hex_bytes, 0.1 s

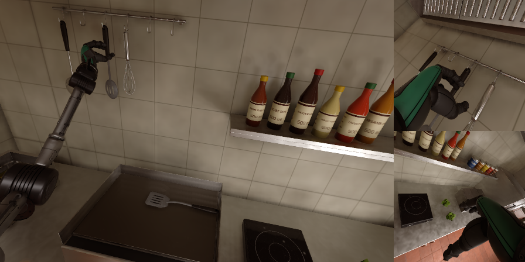R 285 113 140, 5 100 3, 81 -5 59, 96, tips 15 -12 123, 21 106 124, 4 106 125, -13 107 122, -28 104 102. L -359 91 825, 42 -11 90, 79 53 -31, 33, tips 15 -23 124, 24 -71 126, 7 -71 125, -10 -41 66, -21 -39 59. Camera 874, 4 46 89, 100 -10 0

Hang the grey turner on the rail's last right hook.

7FF7FF8008008008010008008008008008008008008008008008008008008008008298DD7927A07E780BA06800800800800800800800800800800800800800800800
